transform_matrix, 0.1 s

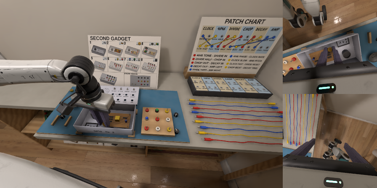R 300 -386 254, 0 0 -100, -94 -33 0, 128. L 333 251 45, 0 0 -100, -5 100 0, 22. Base. Camera 148 25 459, 68 21 -70, 30 -95 0
right matrix: 0.327 -0.945 0.000 0.300 -0.945 -0.327 0.001 -0.386 -0.001 0.000 -1.000 0.254; gripper: 0.128
left matrix: -0.999 -0.048 -0.004 0.333 -0.048 0.999 -0.003 0.251 0.004 -0.002 -1.000 0.045; gripper: 0.022
base: 0.000 0.000 0.000

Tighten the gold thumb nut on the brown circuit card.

right matrix: 0.327 -0.945 -0.001 0.300 -0.945 -0.327 0.001 -0.386 -0.001 0.000 -1.000 0.254
left matrix: -0.881 -0.474 -0.002 0.333 -0.474 0.881 -0.004 0.251 0.004 -0.002 -1.000 0.045
